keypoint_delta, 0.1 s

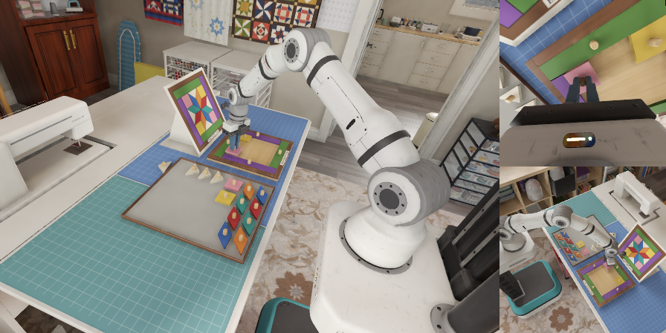R 11 614 958, 0 100 1, 69 0 72, 12. Base. Camera 662, 7 59 80, 99 -12 0

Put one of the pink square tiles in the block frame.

R501503499507501509491501492 B500500500
